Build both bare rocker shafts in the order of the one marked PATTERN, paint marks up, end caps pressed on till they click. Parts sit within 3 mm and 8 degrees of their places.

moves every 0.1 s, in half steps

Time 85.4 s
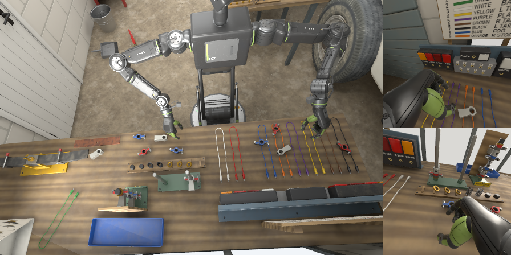C564 R452775369544589488473500404032t515514624i515579625m506544574r490540566l478539560e383699442 L612737348464589472439500579024t515480624i515426625m507457574r490459565l479460559e648691451

R474498432500496500500e507496470
R468498418500494500500e510498465
R470500428e511494463
R478496448500498500500e510494470
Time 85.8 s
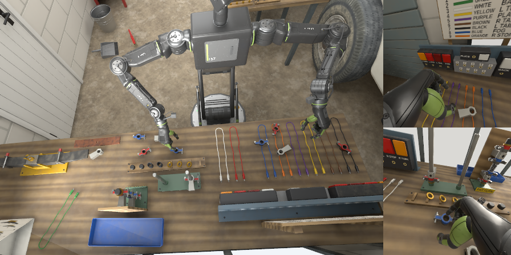C564 R446775353544589490477501403032t515514624i515579625m506544574r490540566l478539560e386698434 L612737348464589472439500579024t515480624i515426625m507457574r490459565l479460559e648691451

R488496472
hold
R499496501497500500500
hold
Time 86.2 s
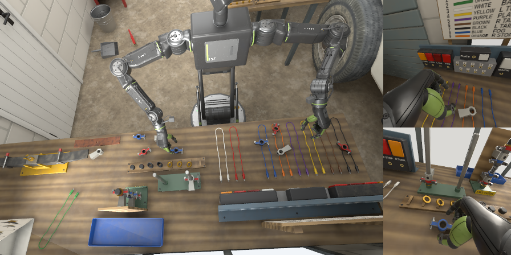C564 R445775349544589490478500403032t515514624i515579625m506544574r490540566l478539560e386698432 L612737348464589472439500579024t515480624i515426625m507457574r490459565l479460559e648691451

R499498501500500500500
hold
hold
R504520493500498500500t500504500i500496500
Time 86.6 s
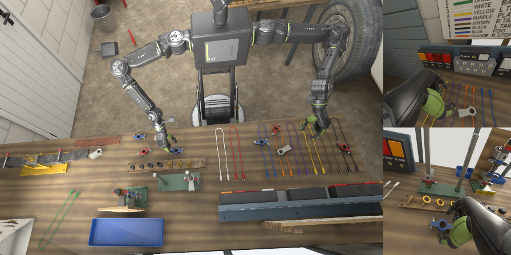C564 R445775349544589490478500403032t515514624i515579625m506544574r490540566l478539560e386698432 L612737348464589472439500579024t515480624i515426625m507457574r490459565l479460559e648691451

R506540486500496500500t500506500m500500499r500500499l501500499
R504542490t500504500m500500499r500500499l501500500
R500534497t500505500i500496500l500500499
R499522501i500496500m500500501r500500501l500500501
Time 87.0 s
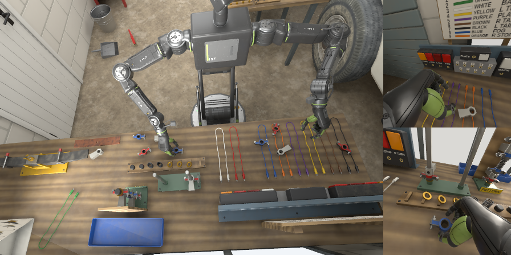C564 R446783347545589491479501402025t515520624i515575625m506544574r490540566l479539559e389702428 L612737348464589472439500579024t515480624i515426625m507457574r490459565l479460559e648691451

R499512501t500504500i500496500m500500501
Rt500504500i500496500
Rt500504500i500496500
R500498503t500504500i500496500l500500499
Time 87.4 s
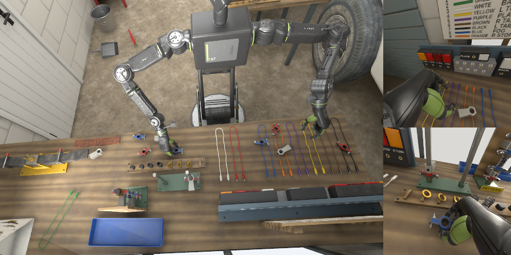C564 R446785346545589491479500402018t515524624i516570625m506543574r490540567l479539560e389704427 L612737348464589472439500579024t515480624i515426625m507457574r490459565l479460559e648691451

Rt500499500i500496500
Rt500501500i500499500
Rt500507498i500493498m500500499r500500498
R499496501t501514497i501487497m500500497r500500497l501500497
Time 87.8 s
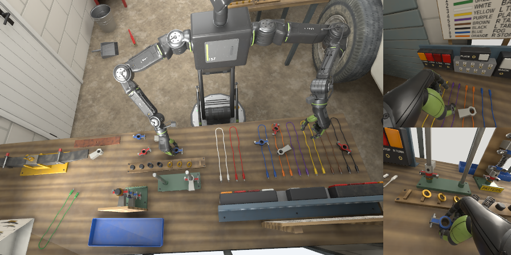C564 R446785347545589491479500402015t515525624i515568625m506543574r490540566l478539559e389704428 L612737348464589472439500579024t515480624i515426625m507457574r490459565l479460559e648691451

R499482501t501517495i502484495r500500497
R501464499m500500497r500500497
R506440491499498501500t501517495i502484495m500500497r500500497l501501497
R510420484500496500500t501517496m500500497r500500497
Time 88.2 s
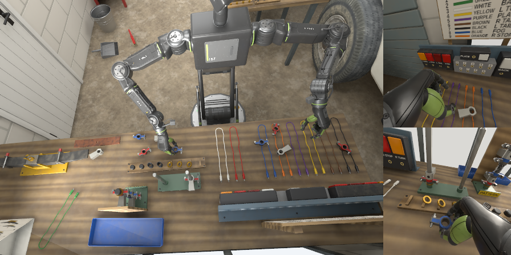C564 R446776345544589491480500402014t515526624i515567625m506544570r490540562l479540555e388700428 L612737348464589472439500579024t515480624i515426625m507457574r490459565l479460559e648691451

R517408474500494500500m500500497r500500497e501456487
R522404463m500500497r500500497l500500498e505458480
R529402453500496500500e514462466
R532408447500496500500m500500497r500501497l500500498
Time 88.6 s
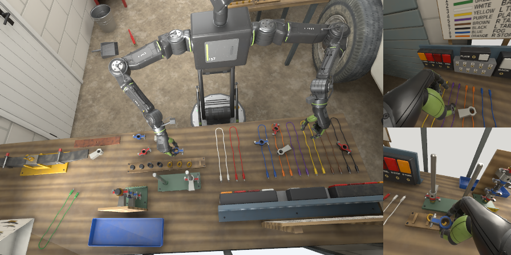C564 R452755336544589493483500401014t515526624i515567625m507544566r490540559l479540553e389691424 L612737348464589472439500579024t515480624i515426625m507457574r490459565l479460559e648691451

R533408443500496500500
R533412443
R532412442499498499500m500501498r499501499l500501499
R532414442499498499500e536464454
